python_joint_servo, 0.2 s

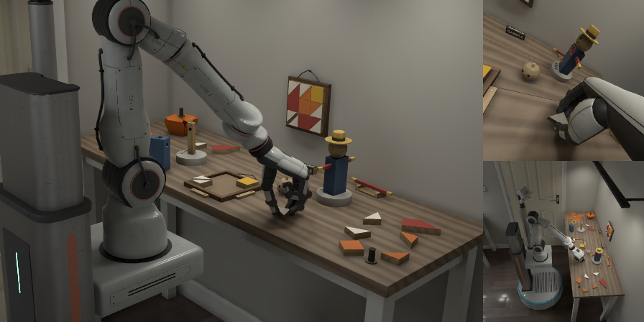R joints 10 -9 144 -50 15 54, 484 -90 825, 0 0 -100, 90 -43 0, 21, tips 22 45 176, 33 87 178, 9 89 177, -14 57 90, -30 57 82. Torso joints 403. Base. Camera -748 -1154 1499, 67 67 -32, 71 -70 3
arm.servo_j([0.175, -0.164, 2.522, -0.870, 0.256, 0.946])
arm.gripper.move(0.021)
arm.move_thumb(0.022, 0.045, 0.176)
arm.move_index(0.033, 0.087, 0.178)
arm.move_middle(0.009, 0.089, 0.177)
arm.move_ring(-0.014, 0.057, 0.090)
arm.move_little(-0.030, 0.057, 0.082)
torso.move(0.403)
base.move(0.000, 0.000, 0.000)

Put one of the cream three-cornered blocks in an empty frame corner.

arm.servo_j([0.177, -0.185, 2.516, -0.795, 0.278, 0.856])
arm.gripper.move(0.006)
arm.move_thumb(0.022, 0.053, 0.173)
arm.move_index(0.032, 0.081, 0.177)
arm.move_middle(0.009, 0.083, 0.176)
arm.move_ring(-0.014, 0.057, 0.086)
arm.move_little(-0.029, 0.057, 0.079)
